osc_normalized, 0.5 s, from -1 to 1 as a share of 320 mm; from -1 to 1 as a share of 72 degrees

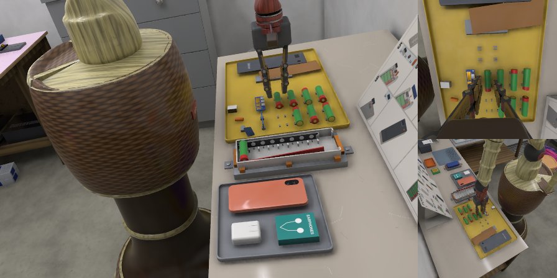R 419 68 815, 0 0 -100, 100 8 0, 27. Camera 435 -822 1314, -20 79 -58, 98 11 -19

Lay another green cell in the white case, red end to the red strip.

[0.004, -0.003, -0.052, -0.008, 0.000, 0.000, 0.59]
